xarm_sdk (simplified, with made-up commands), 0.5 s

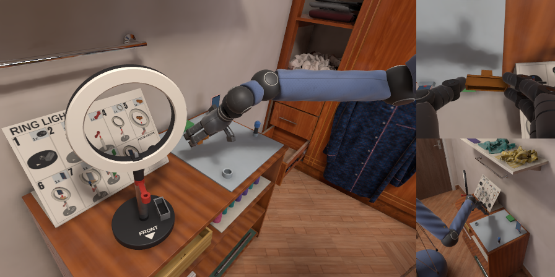R 798 -240 130, 57 -17 -80, 27 96 -1, 64, tips 0 -44 176, 15 39 177, -15 46 178. Base. Camera 379 371 617, 45 -70 -56, -81 -58 7
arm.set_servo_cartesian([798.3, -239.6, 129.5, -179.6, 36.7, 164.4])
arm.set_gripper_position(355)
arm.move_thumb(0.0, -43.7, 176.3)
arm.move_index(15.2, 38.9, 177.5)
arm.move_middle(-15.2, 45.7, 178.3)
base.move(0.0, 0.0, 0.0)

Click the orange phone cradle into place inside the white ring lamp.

arm.set_servo_cartesian([798.5, -240.4, 129.1, -179.7, 36.7, 164.4])
arm.set_gripper_position(270)
arm.move_thumb(0.0, -25.5, 173.1)
arm.move_index(15.2, 30.0, 175.6)
arm.move_middle(-15.2, 24.8, 174.4)
base.move(38.3, 140.7, -8.9)
